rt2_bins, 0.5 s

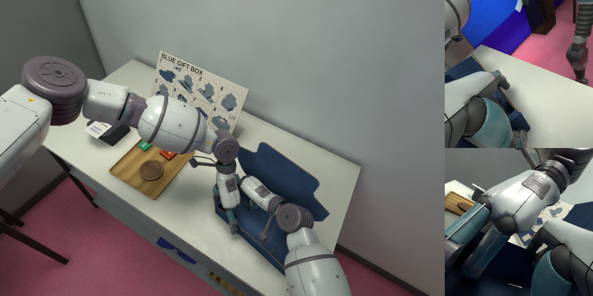R 685 28 44, 16 41 -90, 35 83 44, 36, tips 23 16 145, 23 94 145, 7 50 77. L 603 67 40, -3 20 -98, 44 88 17, 46, tips 23 -51 151, 30 -160 130, 6 -73 156. Camera 264 -98 883, 53 28 -80, 54 -84 7

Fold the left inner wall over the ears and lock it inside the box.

0 131 139 140 126 128 124 180 128 128 128 128 129 128 128 128 128 128 128 128 128 128 128 186 127 130 130 128 128 128 128 128 128
